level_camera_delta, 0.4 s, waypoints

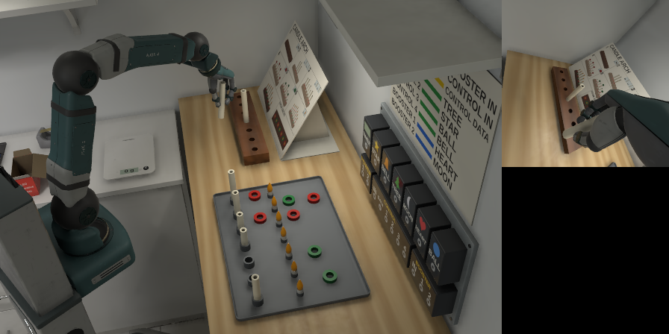R -155 916 1416, -9 99 -11, 66 14 74, 13, tips 15 33 124, 24 61 125, 6 61 125. Base. Camera 1131, -5 64 77, 100 7 0

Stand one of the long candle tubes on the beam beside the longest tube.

R525534645501487499497t500502499i499499500m500500500 B500500500
